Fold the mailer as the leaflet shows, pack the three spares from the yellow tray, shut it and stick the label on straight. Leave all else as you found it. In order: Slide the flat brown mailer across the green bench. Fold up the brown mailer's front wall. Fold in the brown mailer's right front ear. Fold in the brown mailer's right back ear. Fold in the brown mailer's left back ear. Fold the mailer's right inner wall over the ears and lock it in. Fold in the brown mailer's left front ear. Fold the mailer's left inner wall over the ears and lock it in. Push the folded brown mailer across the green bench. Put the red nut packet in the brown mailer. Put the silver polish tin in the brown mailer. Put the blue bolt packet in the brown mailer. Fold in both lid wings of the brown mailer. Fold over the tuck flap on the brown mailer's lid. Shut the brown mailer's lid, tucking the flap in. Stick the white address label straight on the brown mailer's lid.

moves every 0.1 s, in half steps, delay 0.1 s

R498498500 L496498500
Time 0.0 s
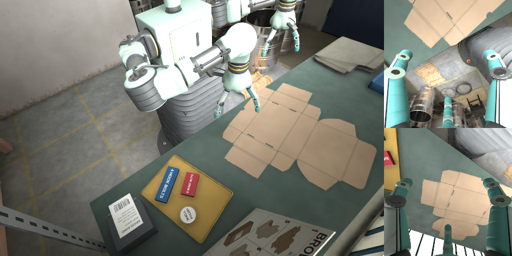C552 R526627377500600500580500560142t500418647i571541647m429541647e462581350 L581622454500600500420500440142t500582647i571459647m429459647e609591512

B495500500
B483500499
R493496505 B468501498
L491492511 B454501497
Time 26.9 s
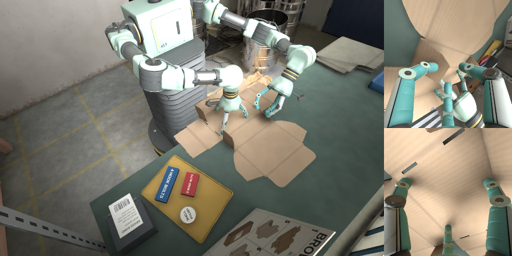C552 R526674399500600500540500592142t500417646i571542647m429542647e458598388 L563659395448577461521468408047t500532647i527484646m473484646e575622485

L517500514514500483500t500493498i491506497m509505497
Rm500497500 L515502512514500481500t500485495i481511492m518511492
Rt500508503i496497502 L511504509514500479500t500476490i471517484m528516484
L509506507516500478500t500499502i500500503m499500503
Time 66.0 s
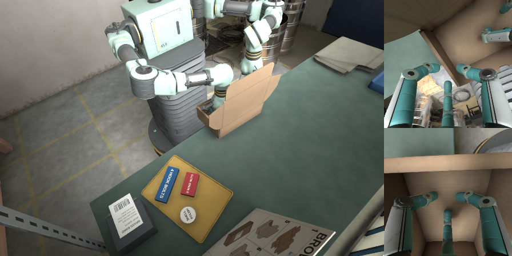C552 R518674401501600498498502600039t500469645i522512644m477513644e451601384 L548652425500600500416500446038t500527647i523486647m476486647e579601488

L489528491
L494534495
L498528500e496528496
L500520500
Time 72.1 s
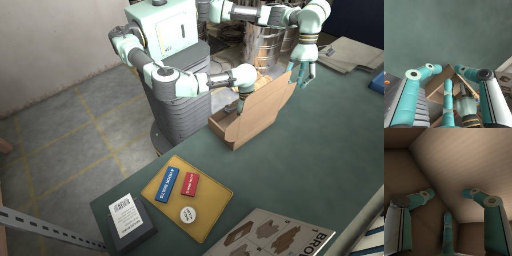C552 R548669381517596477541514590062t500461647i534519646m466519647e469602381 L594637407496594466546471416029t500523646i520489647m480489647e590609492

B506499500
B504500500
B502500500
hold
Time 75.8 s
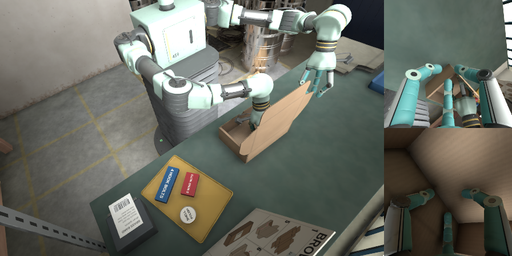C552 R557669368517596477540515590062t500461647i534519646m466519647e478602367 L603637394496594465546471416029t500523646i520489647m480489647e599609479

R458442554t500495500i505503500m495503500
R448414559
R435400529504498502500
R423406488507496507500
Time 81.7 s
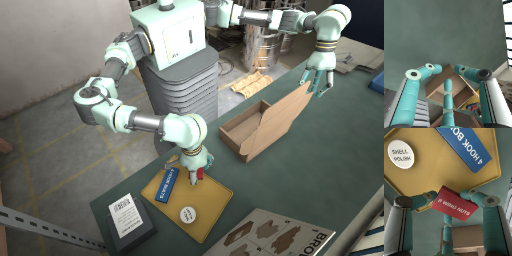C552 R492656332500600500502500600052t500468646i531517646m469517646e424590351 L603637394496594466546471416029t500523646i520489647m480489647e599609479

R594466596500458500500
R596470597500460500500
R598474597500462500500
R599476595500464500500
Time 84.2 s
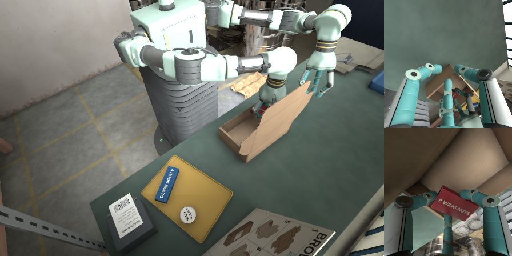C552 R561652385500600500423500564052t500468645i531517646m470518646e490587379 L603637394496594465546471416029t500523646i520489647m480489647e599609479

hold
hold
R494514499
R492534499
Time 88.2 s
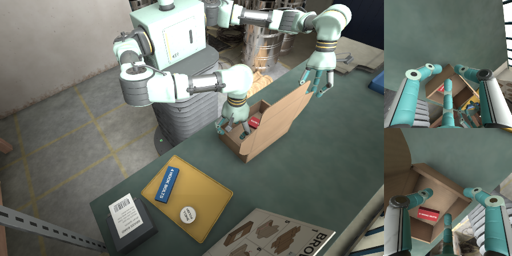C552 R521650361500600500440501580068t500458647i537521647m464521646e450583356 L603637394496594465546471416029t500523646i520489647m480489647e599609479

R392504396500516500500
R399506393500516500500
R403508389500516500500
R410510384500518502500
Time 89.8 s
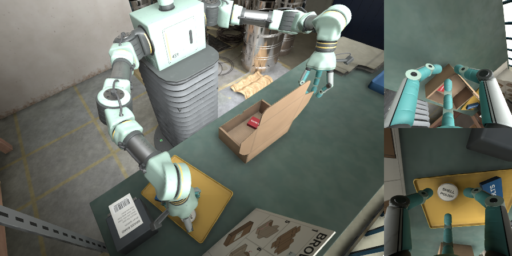C552 R479660296500600500471500596068t500458647i537521647m464521646e435594351 L603637394496594466546471416029t500523646i520489647m480489647e599609479

hold
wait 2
R501498506
R501498508
hold
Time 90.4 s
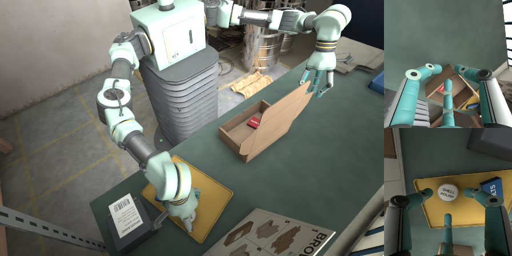C552 R480660296500600500471500596068t500458647i537521647m464521646e435594351 L603637394496594466546471416029t500523646i520489647m480489647e599609479

hold
hold
R500522504
R499544506
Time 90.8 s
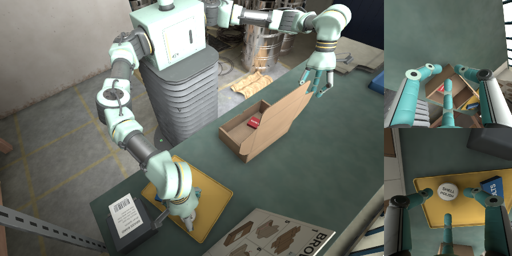C552 R480661296500600500471500596068t500458647i537521647m464521646e435594351 L603637394496594466546471416029t500523646i520489647m480489647e599609479

R499556506
R498548504
R498540504
R498532504
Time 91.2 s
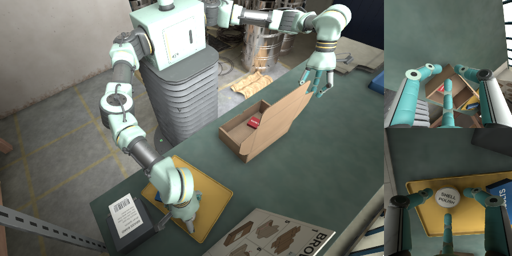C552 R480670296500600500471500596068t500458647i537521647m464521646e435599351 L603637394496594466546471416029t500523646i520489647m480489647e599609479

R500522504
hold
hold
R498500504t500505500i496498500m503498501
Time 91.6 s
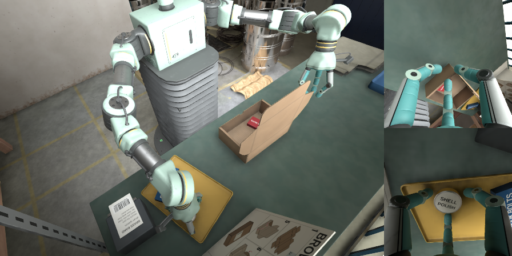C552 R480673296500600500471500596069t500458647i537522647m464521646e436601351 L603637394496594465546471416029t500523646i520489647m480489647e599609479

Rt500513500i489494500m510494501
Rm510494500
Rt500512500i489494500m511494500
Rt500502499i498499499m502499499
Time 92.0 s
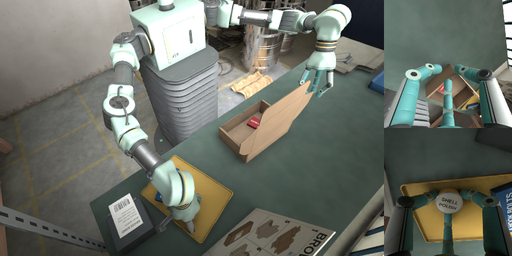C552 R480672296500600500471500596052t500469648i531518648m470517648e436601351 L603637394496594466546471416029t500523646i520489647m480489647e599609479

Rt500505498i494496498m506497498
Rt500508497i489493496m510494496
Rt500510497i487492496m513493496
hold
Rm512493496
Rt500509497
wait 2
R498470504
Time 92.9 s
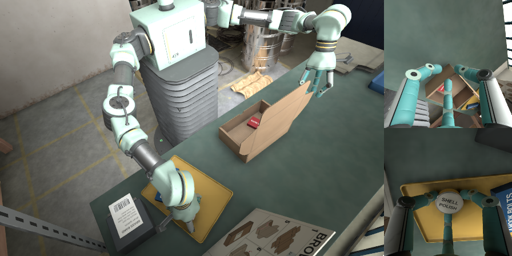C552 R480673296500600500471500596051t500469647i530518647m471517647e436601351 L603637394496594466546471416029t500523646i520489647m480489647e599609479

R501440510500502500500
R518422540500512500500
R538422578500522500500
R555438608500528500500
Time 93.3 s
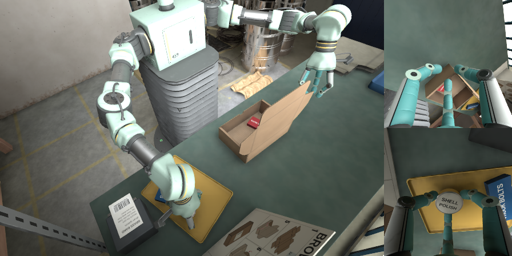C552 R482663301500600500476500597051t500469647i530518647m471517647e432594351 L603637394496594466546471416029t500523646i520489647m480489647e599609479

R565450624500530500500
R573462626500530500500
R577468627500528500500
R582470623502526500500
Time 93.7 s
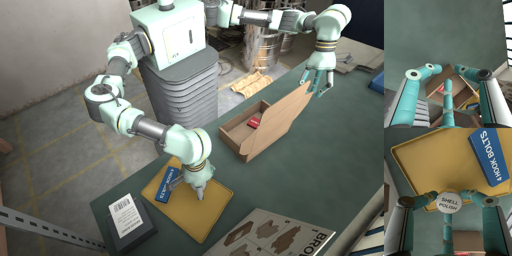C552 R494656321500600499492501600051t500469647i530518647m471517647e430589351 L603637394496594466546471416029t500523646i520489647m480489647e599609479

R586470622502526500500
R590470618502526500500
R595472615500524500500
R599474611500524498500
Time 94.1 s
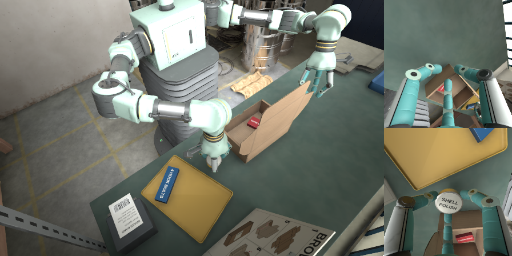C552 R509652340500600500507500600051t500469647i530518647m471517647e439586353 L603637394496594466546471416029t500523646i520489647m480489647e599609479

R601476607500524498500
R608480600500526498500
R613484594502526500500
R620488587502528500500
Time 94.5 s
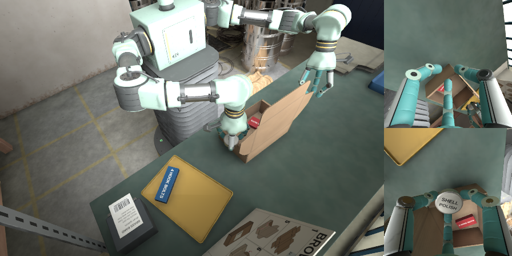C552 R526649357500600500521500598050t500469647i530518647m471517647e456585357 L603637394496594466546471416029t500523646i520489647m480489647e599609479

R622494581502530500500
R625510572500530498500
R618522559500528498500
R584522539
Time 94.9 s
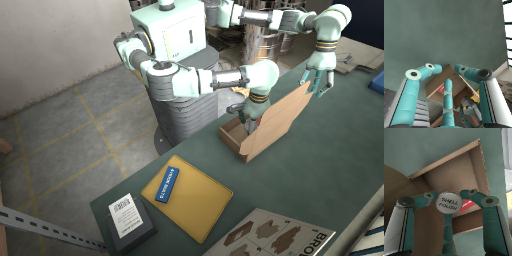C552 R547650369500600500537500593050t500469647i530518647m471517647e476587368 L603637394496594465546471416029t500523646i520489647m480489647e599609479

R544510519498510498500
R512502505
hold
R496498502500500500500
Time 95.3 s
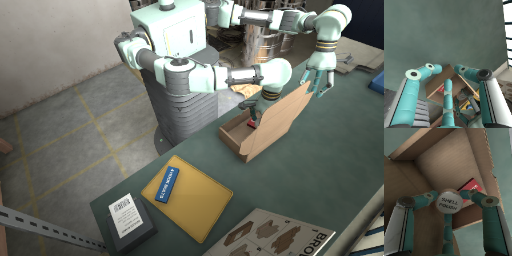C552 R553652371500600500541500591050t500469647i530518647m471517647e482589371 L603637394496594466546471416029t500523646i520489647m480489647e599609479

hold
hold
hold
R496514498
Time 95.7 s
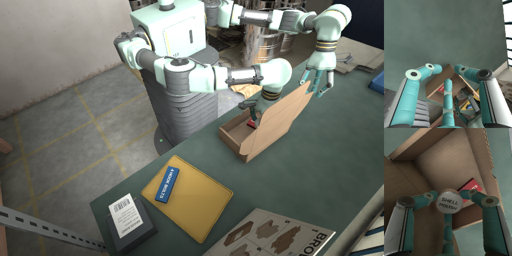C552 R553652371500600500541500591050t500469647i530518647m471517647e482589372 L603637394496594465546471416029t500523646i520489647m480489647e599609479

R496534498500502500500
R496558496
R498574498
R498578502
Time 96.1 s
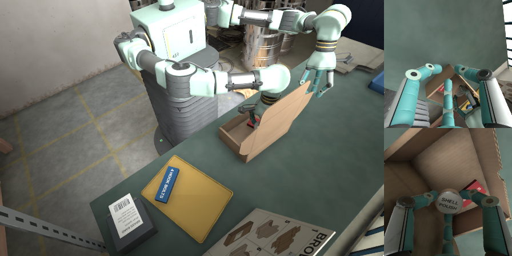C552 R553660371500600500542500591050t500469647i530518647m471517647e483594371 L603637394496594465546471416029t500523646i520489647m480489647e599609479

R498572502
R496558502
R496546502
R496528502
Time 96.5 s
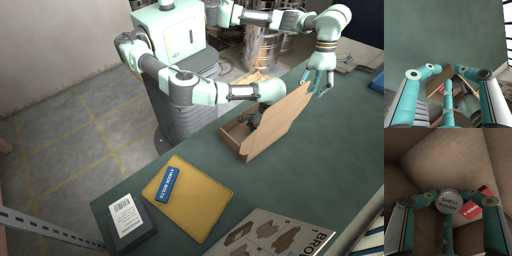C552 R553671371500600500542500591050t500469647i530518647m471517647e483601371 L603637394496594465546471416029t500523646i520489647m480489647e599609479

Rt500507497i490495497m509495497
Rt500502499i497498499m503498499
Rt500499500i501500500m499500500
Rt500498500i502501500m498501500
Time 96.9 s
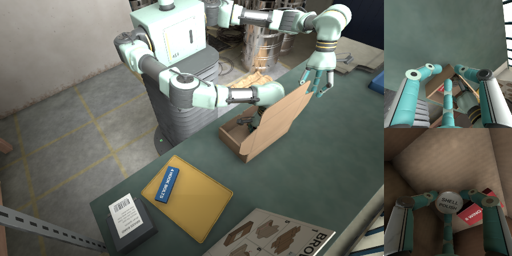C552 R553673371500600500542500591053t500468647i532518647m470517647e483602371 L603637394496594465546471416029t500523646i520489647m480489647e599609479

Rt500497500i503502500m497502500
Rt500496500i504502500m496502500
Rt500494500i504502500m497502500
Ri501500500
hold
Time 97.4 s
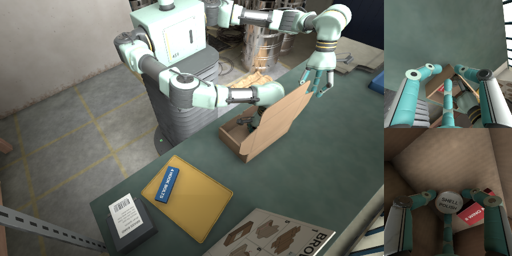C552 R553673371500600500542500591062t500463647i535520647m466519647e483602371 L603637394496594465546471416029t500523646i520489647m480489647e599609479

hold
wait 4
R494498499
hold
hold
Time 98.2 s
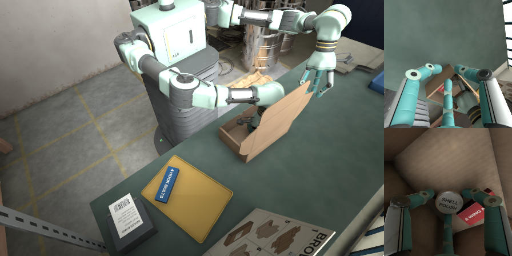C552 R553673371500600500542500591063t500461647i535520647m466520647e483602371 L603637394496594465546471416029t500523646i520489647m480489647e599609479

R496498500
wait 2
R498462500
R496426500t500496500i503502500m496502500
R486394497500502498500t500492500i506504500m493504500
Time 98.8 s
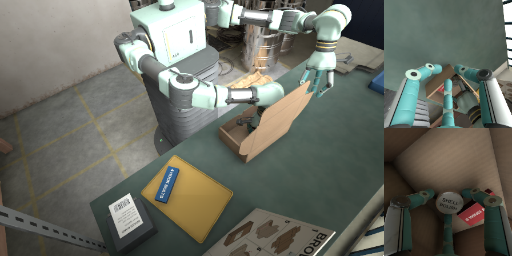C552 R553671370500600500542500591063t500461647i535520647m466520647e483599371 L603637394496594466546471416029t500523646i520489647m480489647e599609479

R471390493500504500500t500493500m494503500
R440406482500510500500
R409430466500514500500
R384456456500516500500
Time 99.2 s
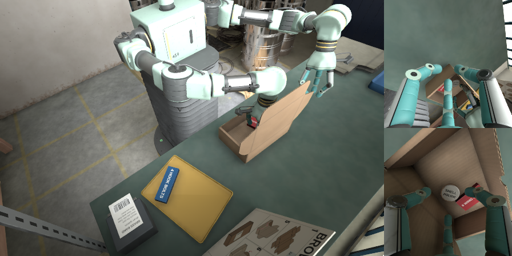C552 R548654368500600500545500589077t500454647i540523647m460523647e475589366 L603637394496594465546471416029t500523646i520489647m480489647e599609479

R373474448500516500500
R371486446502516500500
R371494444502514500500
R373502444500514500500
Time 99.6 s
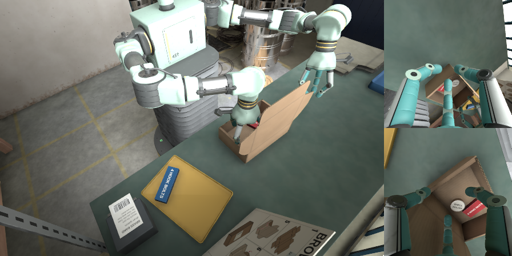C552 R528650360501600500553500585077t500453647i540523647m460523647e454586357 L603637394496594465546471416029t500523646i520489647m480489647e599609479

R371508442500514502500
R371510442500512502500
R373512442500512502500
R373512442500512500500
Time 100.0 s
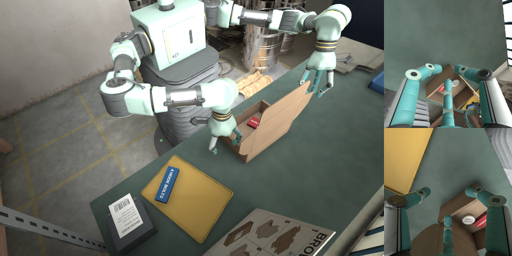C552 R507651350500600500559500581077t500453647i540523647m460523647e434587352 L603637394496594465546471416029t500523646i520489647m480489647e599609479

R375514443500512500500
R373516442500514500500
R373516442500514500500
R373516442500514500500
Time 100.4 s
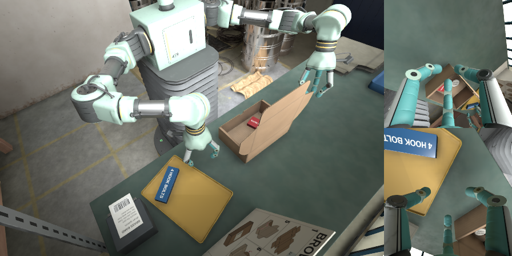C552 R487654340500600500565500576077t500453647i540523647m460523647e414590352 L603637394496594465546471416029t500523646i520489647m480489647e599609479

R375516445500516500500
R377522447500516502500
R386528452500516502500
R419522467
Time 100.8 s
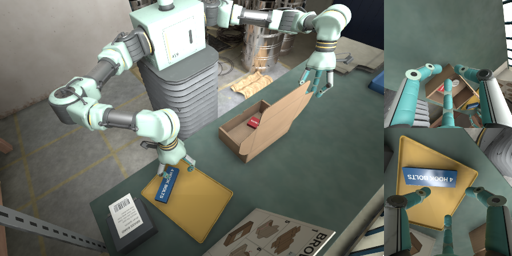C552 R466658331500600500571500570077t500453647i540523647m460523647e398592355 L603637394496594466546471416029t500523646i520489647m480489647e599609479

R456512483
hold
hold
hold
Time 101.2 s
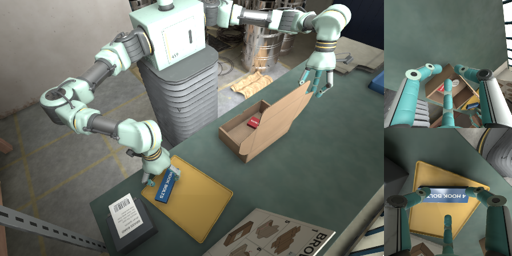C552 R458660327500600500573500568077t500453647i540523647m460523647e394594356 L602637394496594466546471416029t500523646i520489647m480489647e599609479

hold
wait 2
R502498504
hold
hold
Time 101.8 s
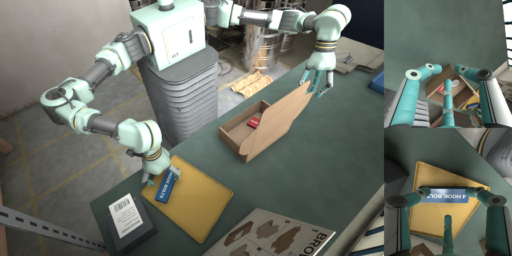C552 R459660327500600500574500568077t500453647i540523647m460523647e394594356 L602637394496594466546471416029t500523646i520489647m480489647e599609479

R502496502
hold
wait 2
R500522502
R500546502500502500500
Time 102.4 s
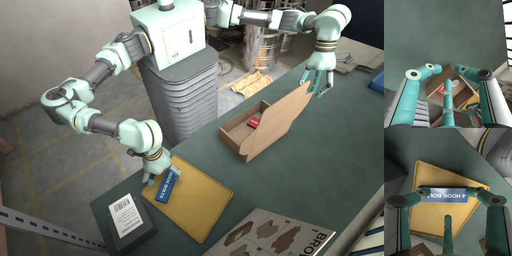C552 R459660327500600500574500568077t500453647i540523647m460523647e394594356 L603637394496594466546471416029t500523646i520489647m480489647e599609479

R498556502
R500548500
R500538500
R500532502
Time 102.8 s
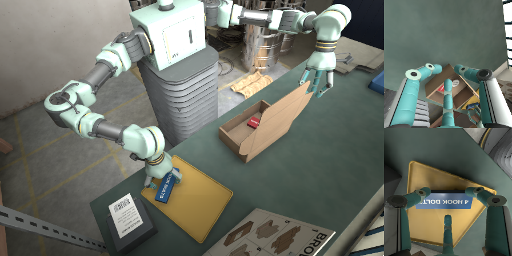C552 R459669327500600500574500567077t500453647i540523647m460523647e395598355 L603637394496594466546471416029t500523646i520489647m480489647e599609479

R500522502
hold
R500502502
Rt500504500i496498500m504498500
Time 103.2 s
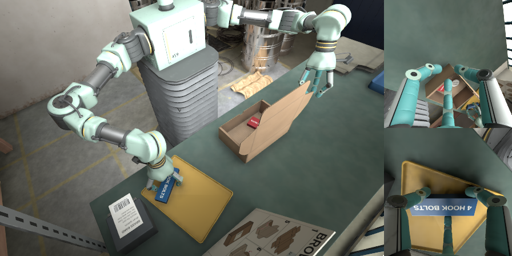C552 R459673327500600500574500567077t500453647i540523647m460523647e395600355 L602637394496594466546471416029t500523646i520489647m480489647e599609479

Rt500512500i490494500m510494500
Rt500512500i490494500
Rt500512500i489494500m511494500
Rt500500499i498499499m502499499
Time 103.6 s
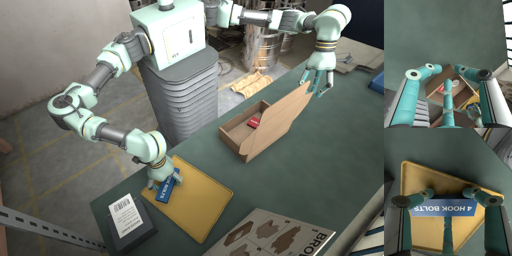C552 R459673327500600500574500567060t500463647i533519647m466520647e395600355 L603637394496594466546471416029t500523646i520489647m480489647e599609479

Rt500502498i496499498m507496497
Rt500505497i492497497m512493496
Ri492498498m511493497
Rt500508499i490497498m513492497
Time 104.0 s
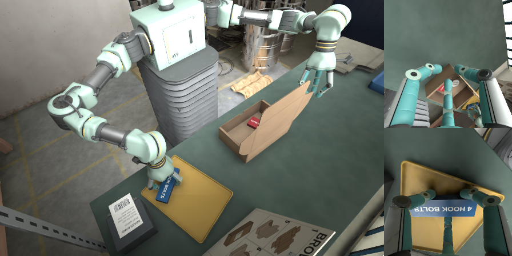C552 R459673327500600500574500567056t500465645i530516646m467519646e395600355 L603637394496594466546471416029t500523646i520489647m480489647e599609479

Ri491498498m512492497
hold
Ri492500498
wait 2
R500468502
R504442504500498500500i492501498m512491497
R526426519500486500500
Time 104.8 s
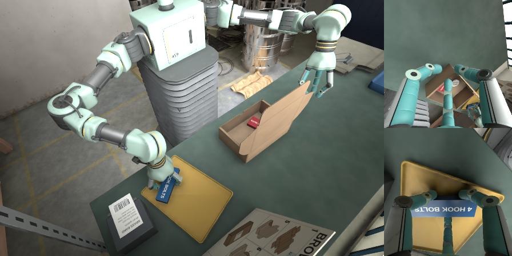C552 R459671327500600500574500567055t500466646i529516645m466519646e395598355 L603637394496594466546471416029t500523646i520489647m480489647e599609479

R553430536500474500500
R582442557500462500500i493496498m514493497
R601454569500456500500
R610462578500456500500e594470482
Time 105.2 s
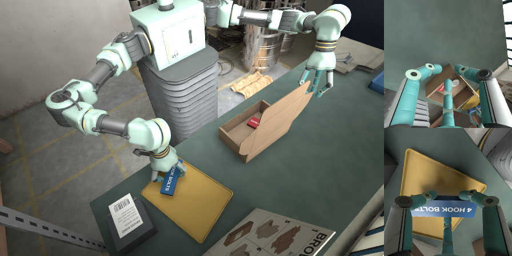C552 R468661333500600500564500577054t500467646i529515645m466519647e402593354 L602637394496594466546471416029t500523646i520489647m480489647e599609479

R614466582500458500500
R614466584500460500500
R614466584500462500500i492500498
R616466583500464498500
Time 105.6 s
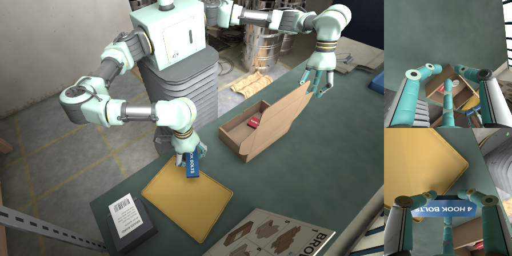C552 R487655346499600500543500590053t500467646i529514645m467520647e419589351 L603637394496594466546471416029t500523646i520489647m480489647e599609479

R619466577500464498500m512491496
R623468573500464498500
R623472569500462500500
R626478564500460500500i492501498
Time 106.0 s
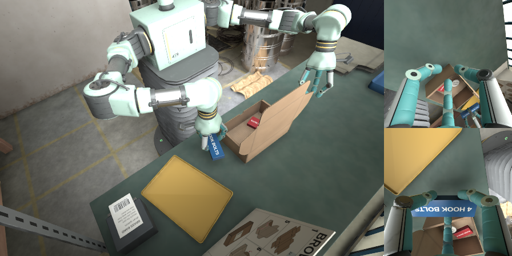C552 R506650358500600500524500597053t500467646i528514645m466519647e439585353 L603637394496594466546471416029t500523646i520489647m480489647e599609479

R627486556500456500500
R622502543500458498500
R609516530500462498500
R575518518500474498500
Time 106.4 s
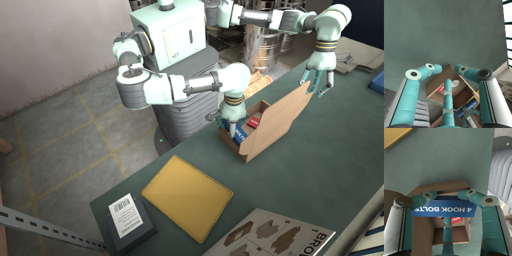C552 R527649367499600500500500600053t500467646i528514645m466519647e460585359 L603637394496594466546471416029t500523646i520489647m480489647e599609479

hold
hold
hold
hold
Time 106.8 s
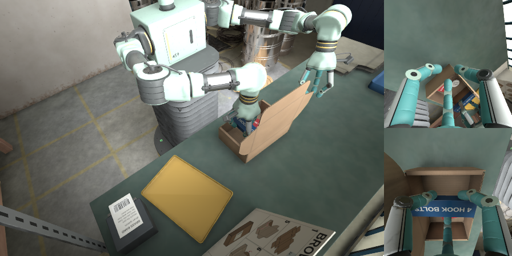C552 R535651368500600500491500600053t500467646i528514645m466519647e465586361 L603637394496594466546471416029t500523646i520489647m480489647e599609479

hold
Ri493501499
hold
R496498500
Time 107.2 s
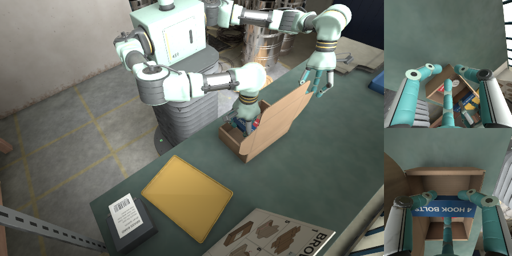C552 R535651368500600500491500600053t500467646i528515645m466519647e465586361 L603637394496594465546471416029t500523646i520489647m480489647e599609479

R494498499
hold
hold
hold
